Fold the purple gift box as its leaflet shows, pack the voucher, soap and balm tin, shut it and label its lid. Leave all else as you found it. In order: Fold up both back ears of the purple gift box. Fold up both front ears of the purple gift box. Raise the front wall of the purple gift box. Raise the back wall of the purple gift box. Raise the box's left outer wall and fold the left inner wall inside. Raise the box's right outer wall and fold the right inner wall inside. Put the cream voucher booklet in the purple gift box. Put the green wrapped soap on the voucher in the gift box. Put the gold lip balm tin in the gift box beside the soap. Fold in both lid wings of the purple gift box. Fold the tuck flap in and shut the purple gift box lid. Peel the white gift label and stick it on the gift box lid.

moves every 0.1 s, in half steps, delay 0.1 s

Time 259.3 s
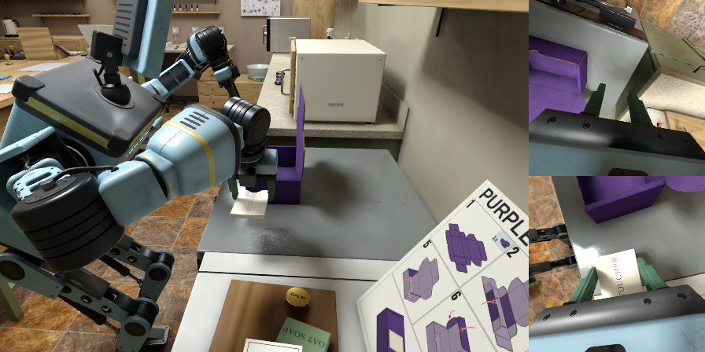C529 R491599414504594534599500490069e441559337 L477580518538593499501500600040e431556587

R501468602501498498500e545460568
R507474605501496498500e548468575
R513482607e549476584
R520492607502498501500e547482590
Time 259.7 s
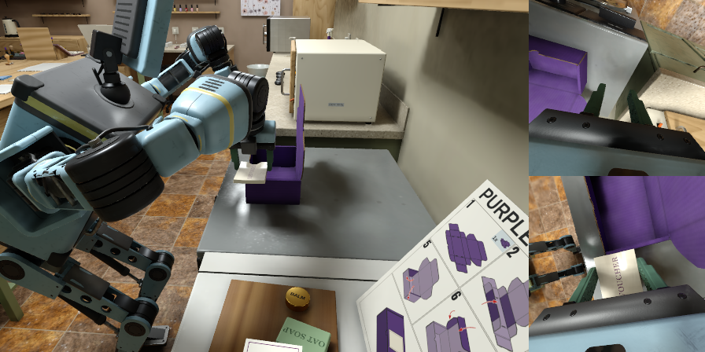C529 R491592436503594534600500492069e452552354 L477580518538593499501500600040e431556587

R524502605
R528510603500498500500
R531518600
R531522590501498498500
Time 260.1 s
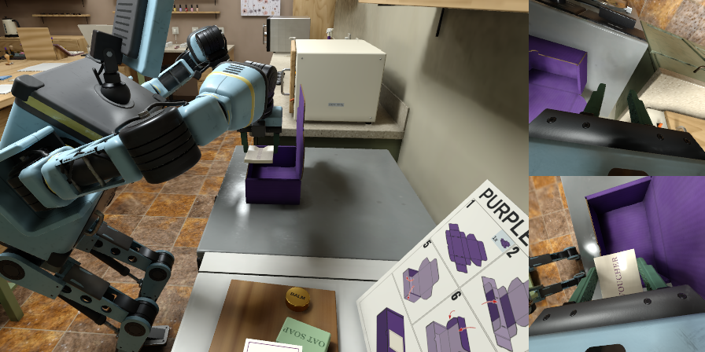C529 R497593459502594534600501493069e461551375 L477580518538593499501500600040e431556587

R527522572501498498500
R518514542
hold
hold
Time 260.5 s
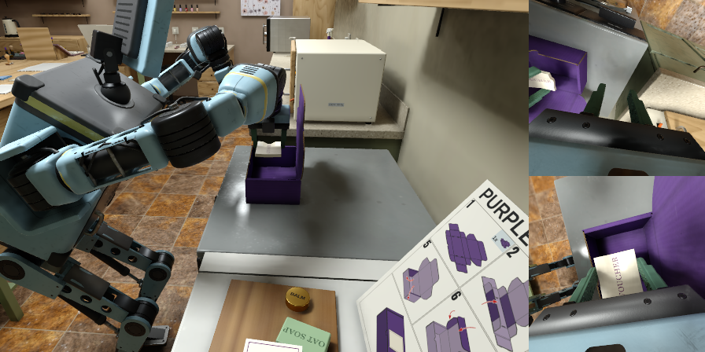C529 R501597472502594534600500494069e463553385 L477580519538593499501500600040e431556587

hold
hold
hold
R509526502
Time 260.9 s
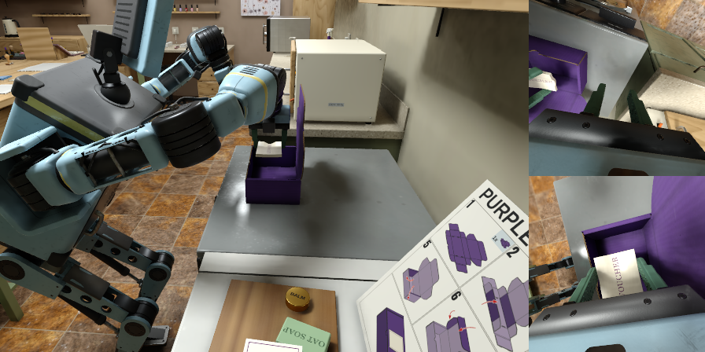C529 R501597472502594534600500494069e463553385 L477580518538593499501500600040e431556587

R516554505e508520506
R515570504
R509570502
R503570502
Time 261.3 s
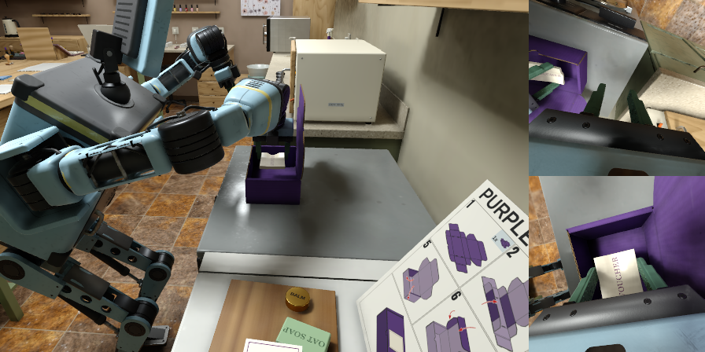C529 R504610473502594534600500494069e466559386 L477580518538593499501500600040e431556587

R502566501
R500552500
R501536498
R500518500
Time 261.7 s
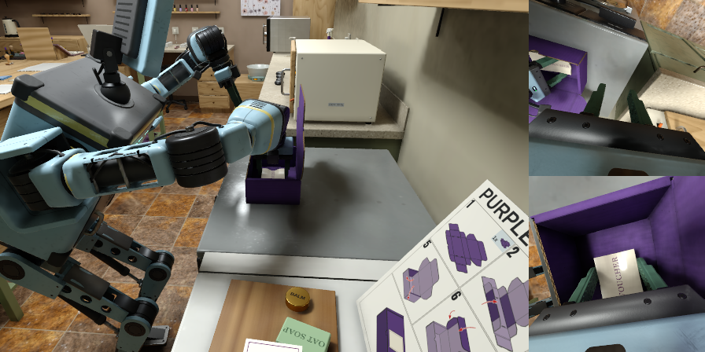C529 R504622473502594534600500494069e467565385 L477580518538593499501500600040e431556587

hold
hold
hold
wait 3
R499502502500498500511
